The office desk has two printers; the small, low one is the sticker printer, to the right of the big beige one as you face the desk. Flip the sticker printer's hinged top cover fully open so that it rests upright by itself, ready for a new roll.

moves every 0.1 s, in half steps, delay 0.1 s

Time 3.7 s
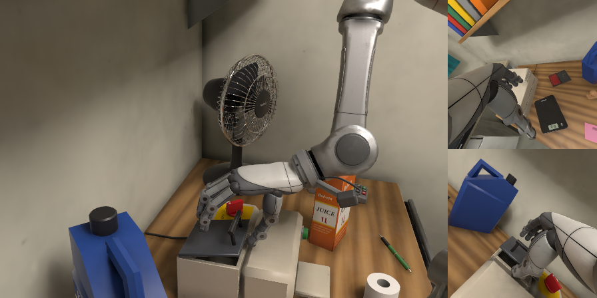C523 R503596382459591500409459500070t512508634i525594635m506594635r489595631e570490430 L534529280500600500588500547104t509510633i525388635m506387635r489387631e620485232

R479470506
R481456506t501505500
R479448506e518478511
R471442508t501506500e520476510
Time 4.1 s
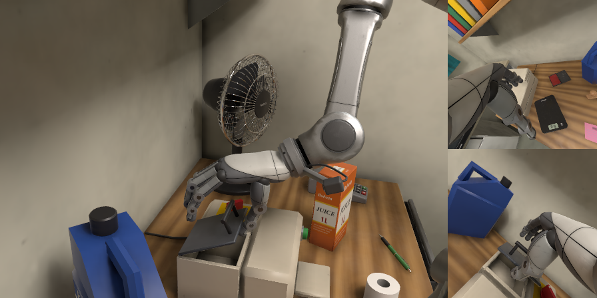C523 R498592383460591500409460500075t511504634i525594635m506594635r489595631e572489432 L534529280500600500588500547104t509510633i525388635m506387635r489387631e620485232

R463442509t501505500e518478507
R456448513t501505500e511484502
R448454514
R446464515t501504501
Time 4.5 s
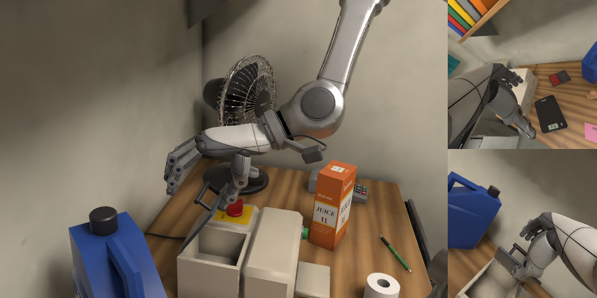C523 R489580386460591500409460500071t512508633i525594635m506594635r489595631e576484434 L534529280500600500588500547104t509510633i525388635m506387635r489387631e620485232

R447474512
R455484511
R465490511
R475494507t500502500
